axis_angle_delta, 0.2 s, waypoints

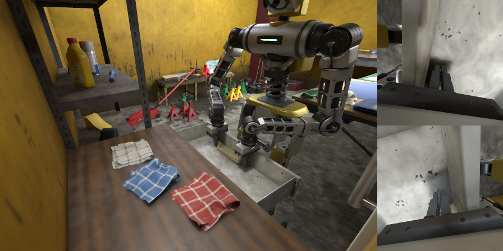R 251 -116 718, -3 0 -100, -100 0 3, 5. L 251 90 719, -3 -1 -100, 100 0 -3, 5. Base. Camera 809 517 1269, -45 -76 -46, -85 52 -2

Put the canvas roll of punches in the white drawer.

right position: 0.2 0.0 -0.1; rotation: -1.00 -0.02 0.00 0.4; gripper: 2.3
left position: 0.2 0.0 -0.1; rotation: -0.01 0.01 -1.00 0.5; gripper: 1.9
base: 0.0 0.0 0.0
